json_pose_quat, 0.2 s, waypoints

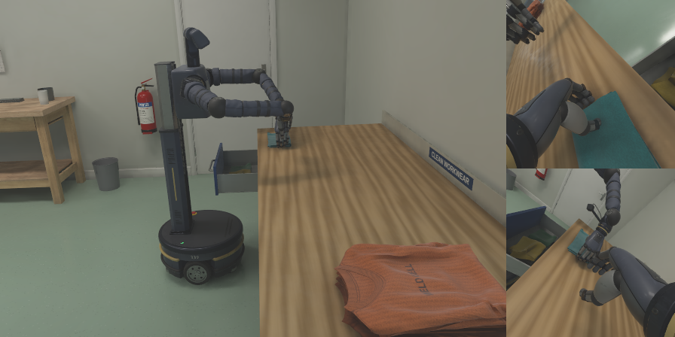R 517 -285 935, -1 27 -96, -3 96 27, 46, tips 15 16 124, 21 77 125, 4 77 125, -13 78 121, -28 80 109. L 505 -74 817, -1 11 -99, -3 99 11, 37, tips 15 -20 124, 21 -73 125, 4 -73 125, -12 -71 122, -28 -73 109. Base. Camera 479 -2319 1490, -5 94 -34, 100 4 -4
{"right": {"position": [0.517, -0.285, 0.935], "rotation": [0.004, 0.014, -0.990, -0.138], "gripper": 0.046, "thumb": [0.015, 0.016, 0.124], "index": [0.021, 0.077, 0.125], "middle": [0.004, 0.077, 0.125], "ring": [-0.013, 0.078, 0.121], "little": [-0.028, 0.080, 0.109]}, "left": {"position": [0.505, -0.074, 0.817], "rotation": [0.002, 0.014, -0.998, -0.053], "gripper": 0.037, "thumb": [0.015, -0.020, 0.124], "index": [0.021, -0.073, 0.125], "middle": [0.004, -0.073, 0.125], "ring": [-0.012, -0.071, 0.122], "little": [-0.028, -0.073, 0.109]}, "base": [0.000, 0.000, 0.000]}

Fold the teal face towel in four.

{"right": {"position": [0.518, -0.285, 0.935], "gripper": 0.045, "ring": [-0.013, 0.078, 0.122]}, "left": {"position": [0.505, -0.071, 0.814], "rotation": [0.002, 0.014, -0.998, -0.054], "gripper": 0.016, "thumb": [0.016, -0.038, 0.120], "index": [0.021, -0.065, 0.123], "middle": [0.004, -0.069, 0.124], "ring": [-0.012, -0.068, 0.122], "little": [-0.028, -0.070, 0.109]}}
